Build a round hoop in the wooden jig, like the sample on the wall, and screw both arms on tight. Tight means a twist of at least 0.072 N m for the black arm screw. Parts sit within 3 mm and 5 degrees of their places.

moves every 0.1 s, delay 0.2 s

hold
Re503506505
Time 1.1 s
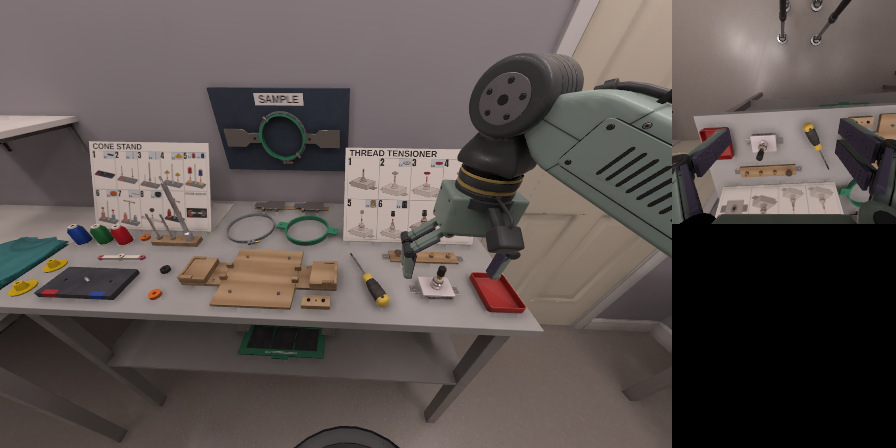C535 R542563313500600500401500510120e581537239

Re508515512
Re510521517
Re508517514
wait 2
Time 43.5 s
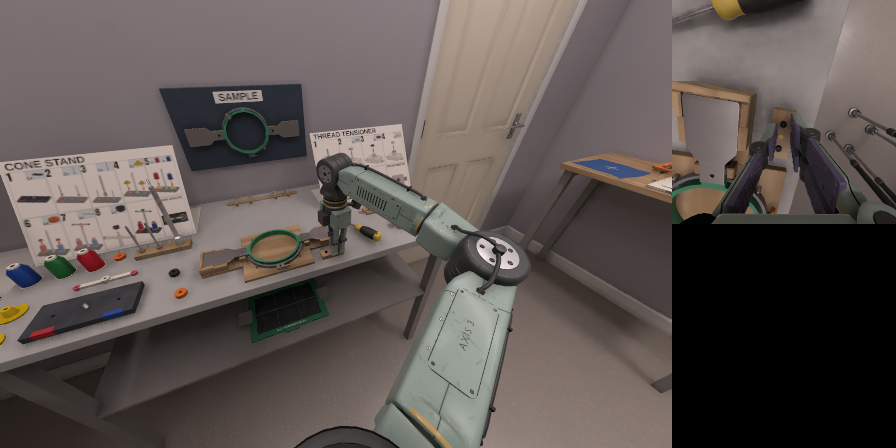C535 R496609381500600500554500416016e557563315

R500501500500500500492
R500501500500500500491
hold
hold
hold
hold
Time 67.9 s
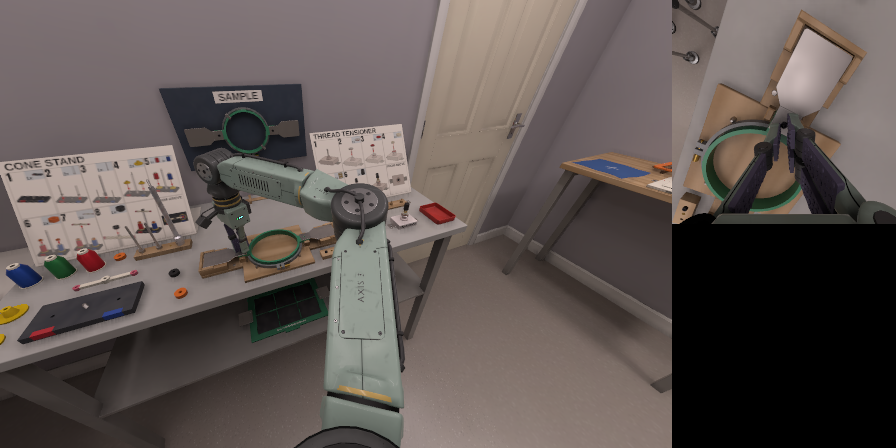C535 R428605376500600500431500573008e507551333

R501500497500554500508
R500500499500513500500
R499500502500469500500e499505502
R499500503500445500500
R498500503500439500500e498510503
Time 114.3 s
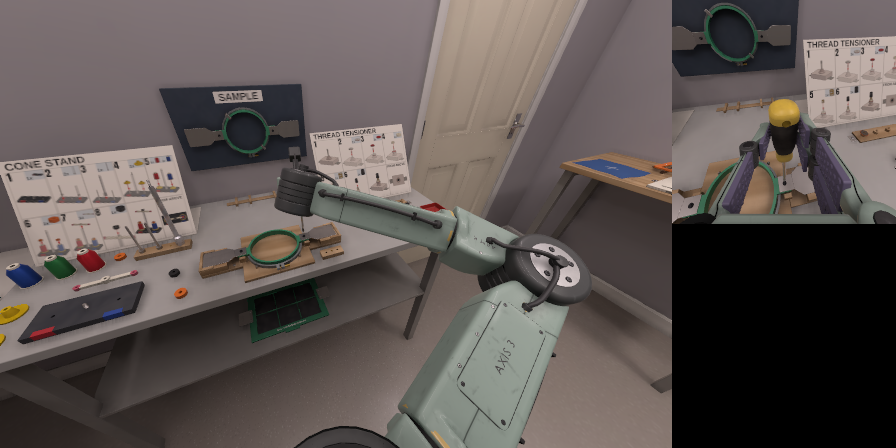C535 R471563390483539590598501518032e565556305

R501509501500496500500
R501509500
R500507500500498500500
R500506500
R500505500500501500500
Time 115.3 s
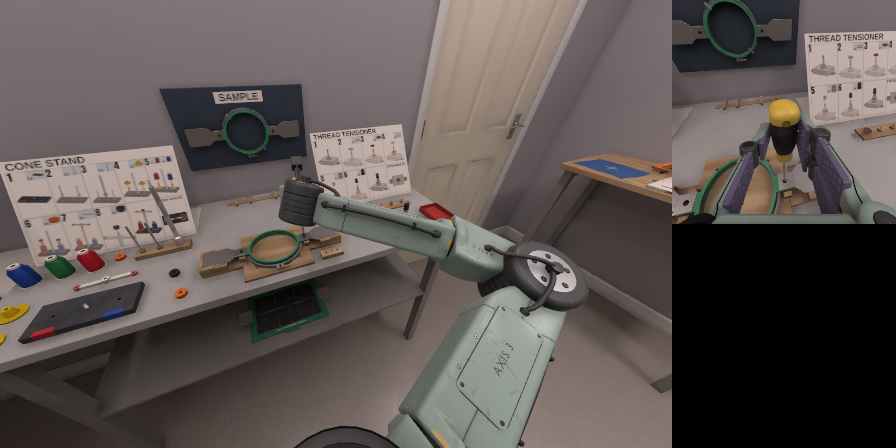C535 R471568390484539591599501517032e566559306

R499503501500518500500
R499503501500518500500
R499503501500519500500
R499503501500519500500
R499503501500519500500
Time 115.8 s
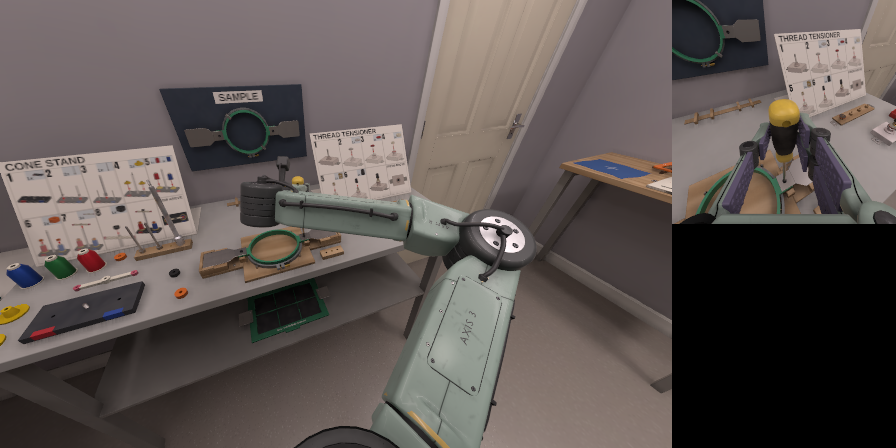C535 R470568390511539591599501487032e552552316

R500503502500518501500
R500503502500518500500
R499503501500519500500e466492512
R499503501500517500500e468483506
R500503501500505500500
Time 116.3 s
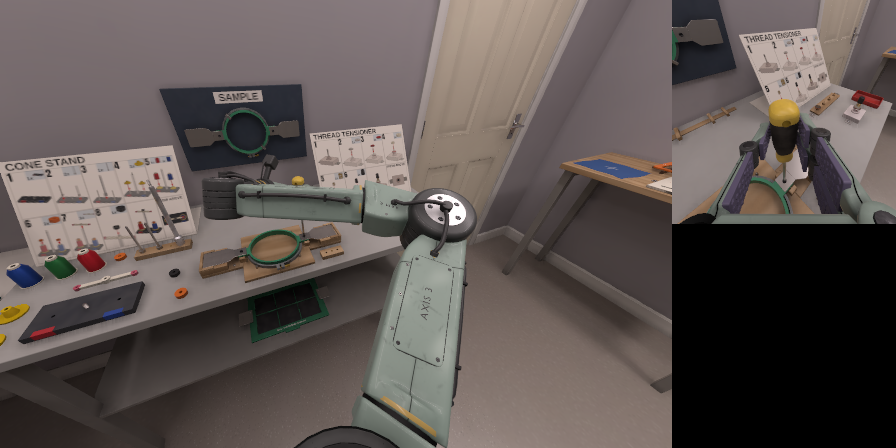C535 R470568391539539583590501457032e535548325

R502502500500494501500e512492492
R502499500500492501500
R501495501
R499489501
R500485500
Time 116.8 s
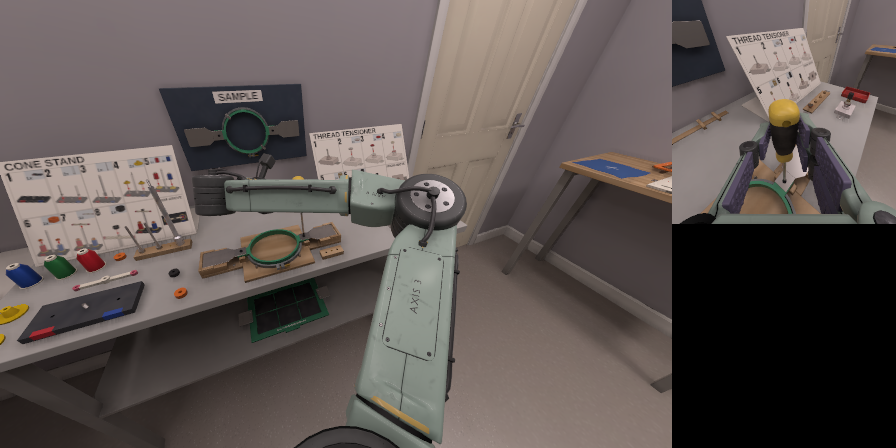C535 R470567390543539581588502452032e532542324

R500489499
hold
hold
hold
R490495496500490500500
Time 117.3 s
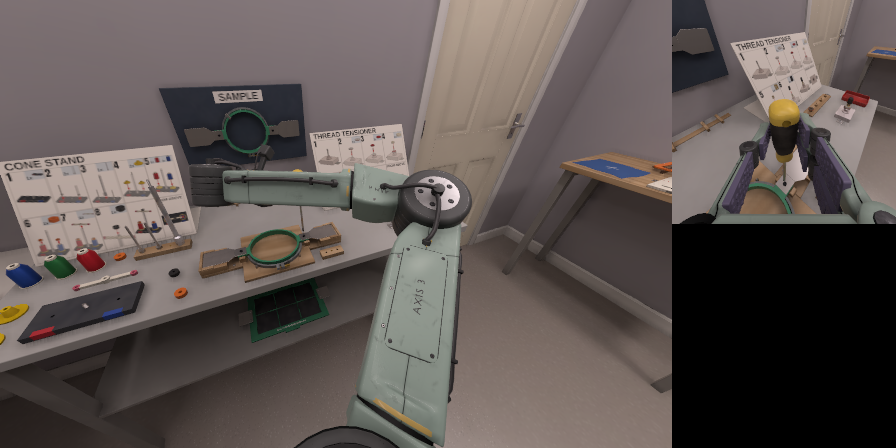C535 R470563390543539581588501452032e532540323

R479491492500479500500
R471491488500472500500
R466494486500470500500
R462497485500468500500
R461499484500467500500
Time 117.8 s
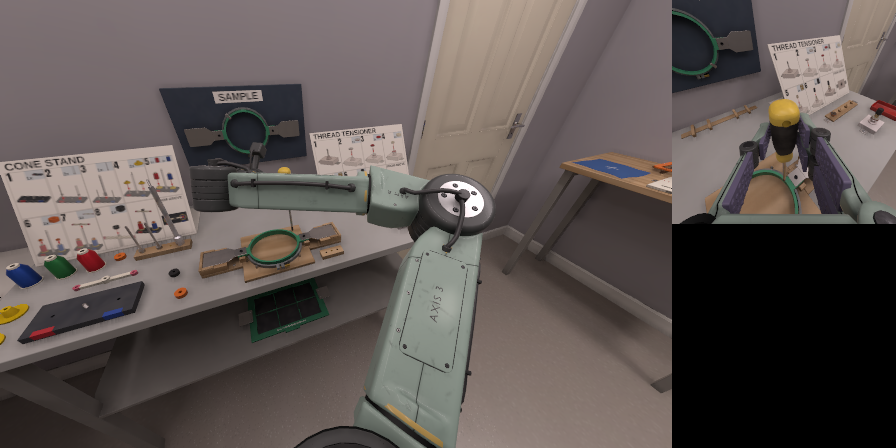C535 R461560387518539590598501480032e538541320

R461500483500467500500
R461501483500467500500
R459503482500467500500
R461505483500468500500e513522498
R469508486500475501500
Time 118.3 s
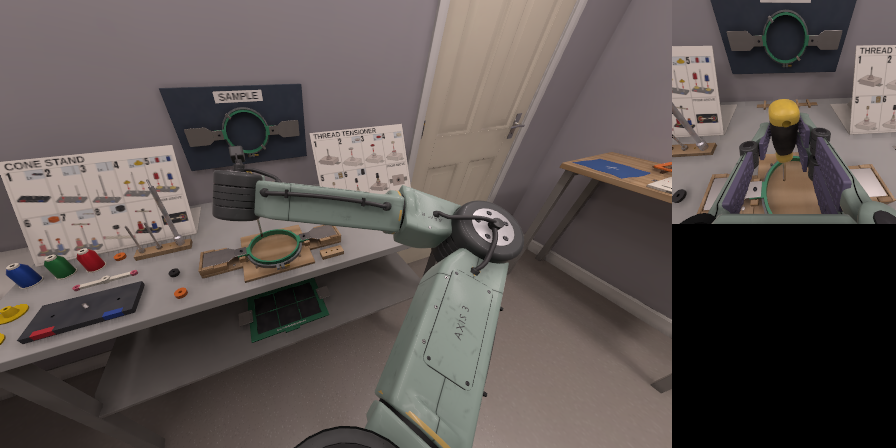C535 R438560377461539583590500543032e551552317

R478509490500483501500
R487507494
hold
R499500499500499500500
hold
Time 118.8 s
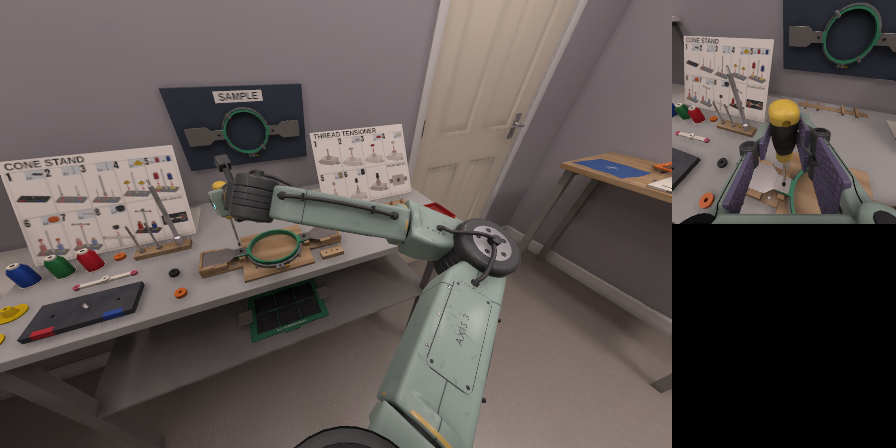C535 R428563372440539570576501564032e552558318

hold
R501505500500502500500
R501509500
R500510500500502500500
R500508500
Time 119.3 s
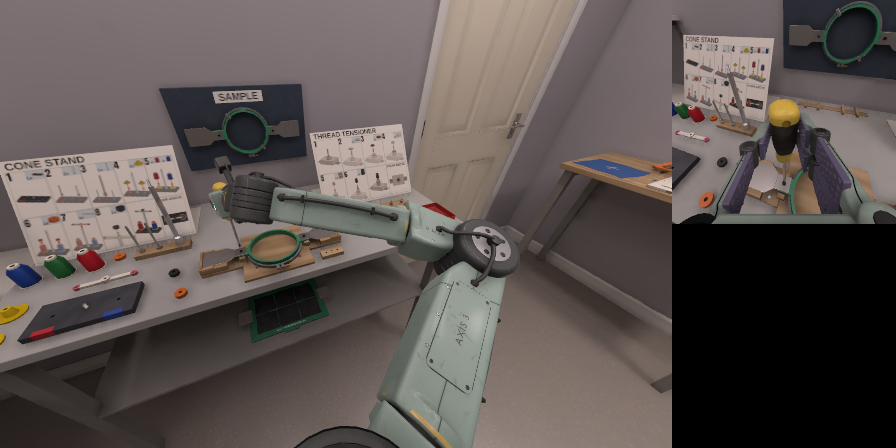C535 R428564372441539571577501564032e552559318

R500507500
R500506500
R500504500500504500500
R500503500499508499500
R499503500499513499500
